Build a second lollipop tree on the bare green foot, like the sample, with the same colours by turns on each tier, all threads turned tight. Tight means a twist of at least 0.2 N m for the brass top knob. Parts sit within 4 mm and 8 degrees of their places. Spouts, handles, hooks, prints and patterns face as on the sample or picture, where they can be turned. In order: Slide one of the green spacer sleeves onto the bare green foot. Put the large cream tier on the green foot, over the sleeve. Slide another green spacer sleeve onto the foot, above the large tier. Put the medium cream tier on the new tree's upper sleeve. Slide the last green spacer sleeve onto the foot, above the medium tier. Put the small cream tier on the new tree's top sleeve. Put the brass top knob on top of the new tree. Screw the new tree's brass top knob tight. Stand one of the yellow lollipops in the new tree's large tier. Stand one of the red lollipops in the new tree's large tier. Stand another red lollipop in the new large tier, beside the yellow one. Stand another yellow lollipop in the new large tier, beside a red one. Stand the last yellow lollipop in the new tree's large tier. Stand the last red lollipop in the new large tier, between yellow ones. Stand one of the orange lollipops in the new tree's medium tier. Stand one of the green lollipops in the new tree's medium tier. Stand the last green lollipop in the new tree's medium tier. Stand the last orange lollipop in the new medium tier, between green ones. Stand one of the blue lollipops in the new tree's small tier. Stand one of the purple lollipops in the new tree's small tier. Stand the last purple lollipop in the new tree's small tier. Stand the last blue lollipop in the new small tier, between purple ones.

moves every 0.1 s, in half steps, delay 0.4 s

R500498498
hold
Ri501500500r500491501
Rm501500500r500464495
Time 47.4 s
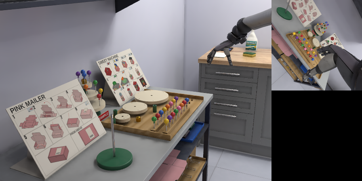C519 R597590599500600500405500532080t513490603i518589604m503590605r489590602e647529528

Ri502500500m502500500r502447473
Rr502457456
Rr502481464
Rr501496481
hold
Rr500500495
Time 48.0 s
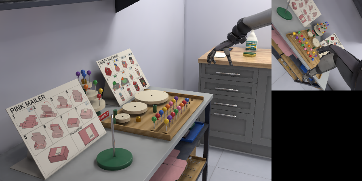C519 R597590599500600500405500532080t513490603i519589604m504590605r489553596e647529528

R500494496
R500480496e500482498
R500460498e500464498
R498446498e500450500
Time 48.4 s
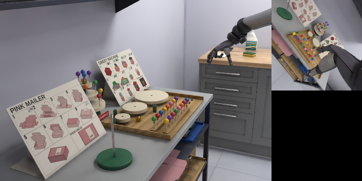C519 R597590599500600500405500532080t513489603i520589604m505590605r492533559e647529528

R498442498e500448500
R500446496e500448500
R500458496e500450502
hold
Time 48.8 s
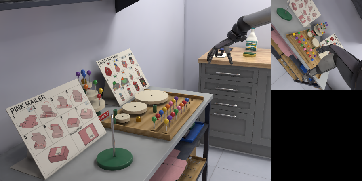C519 R597587599500600500405500532080t513489603i520589604m505590605r491534555e647527527

hold
R500498498
hold
hold
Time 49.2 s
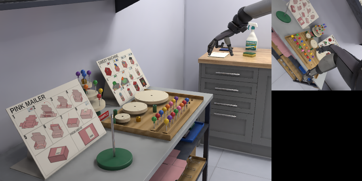C519 R597577599500600500405500532080t513489603i520589604m505590605r491533555e647517527

hold
hold
B505501499
B514503497
R494500498 B525506495
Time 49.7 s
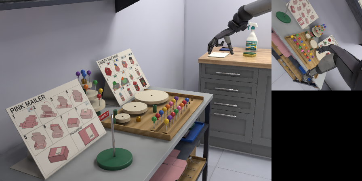C519 R597576599500600500405500532080t513489603i520589604m505590605r491533555e648516528

B535508493
B543510491
B550512490
B556513488
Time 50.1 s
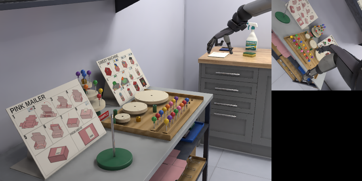C519 R595576600500600500406500533080t513489603i520589604m505590605r491533555e645516528

B561514487
B564514487
B565514487
B565514487
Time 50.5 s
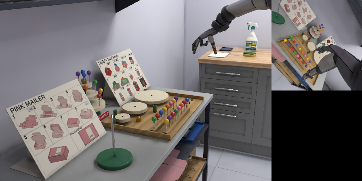C519 R577576604500600500407500536080t513489603i520589604m505590605r491533555e628516530

B563514487
B560514488
B554513489
B548511490
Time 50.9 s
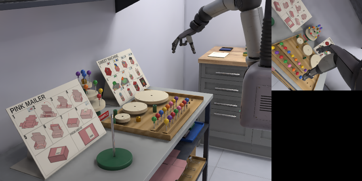C519 R552576611500600500408500539080t513489603i520589604m505590605r491533555e602516535

B540509491
B532507493
B522505495
B512503498
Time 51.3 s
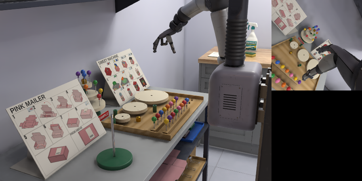C519 R531576618500600500410500543080t513489603i520589604m505590605r491533555e577516541

hold
hold
hold
hold
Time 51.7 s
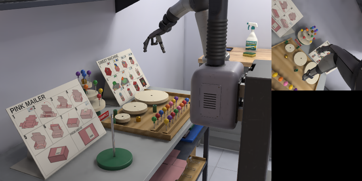C519 R520577622500600500410501544080t513489603i520589604m505590605r491533555e563516545

hold
hold
hold
hold
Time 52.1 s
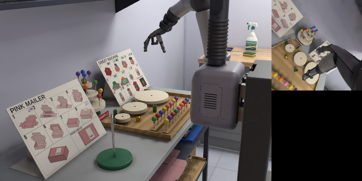C519 R521576622500600500410500544080t513489603i520589604m505590605r491533555e562516545

R484522492496502502500t500507501i500490501m500493500e478506504
R466548489490502506500t500512501i500485501m500488500e454514509
R446576485484504508500t500512501i500487500m500488500e444520521
R436592483480504510500t500512500i500489500m500488500e455520535
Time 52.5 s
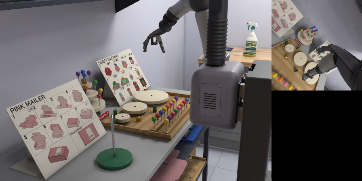C519 R521576622500600500410500544080t513489603i520589604m505590605r491533555e562516545

R432602481478506512500t500512500i500494500m500488500e467520549
R432604479478506514500t500506500i500495500m500490500e473522559
R432604477478506514500t500505500i500496500m500495500
R430604477478506514500i500499500m500499500
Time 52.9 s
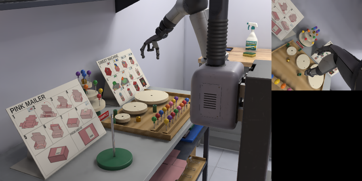C519 R516583621497600495411500545064t513500605i520575605m505579605r491533555e556518546

R430604479478506512500t501513499i500494500m500495499r500500499
R430606479480506512500t500502500i500498500m500498500r500501500
R430606479480506512500t501512498i500492499m500493498r500500499
R430604479478506514500t499496500i500501500m500502500r500500501
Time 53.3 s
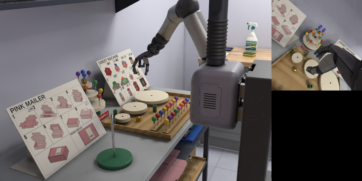C519 R501605617488597479413499549044t513510605i520567605m505567605r491533555e550522556

R430602479478506514500
R432600479480506514500
R442592479482506512500e463582549
R452578479486504508500t500499500
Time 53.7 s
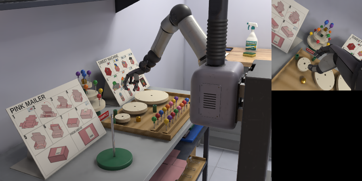C519 R488624613480592467415500552030t513519604i520562605m505562604r491534555e546530571

R466562477
R476548476
R488528482500500502500
R496512490
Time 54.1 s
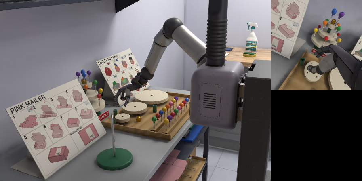C519 R476642609471585456417500555039t512513604i520565605m505566605r491534556e540545583

hold
hold
hold
hold
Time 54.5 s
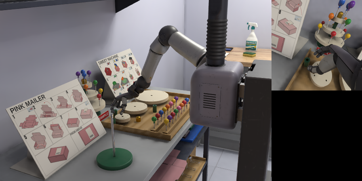C519 R472650606470584455417500555039t512513604i520565605m505566605r491534556e535553586

hold
R502496496
hold
hold
R500496498
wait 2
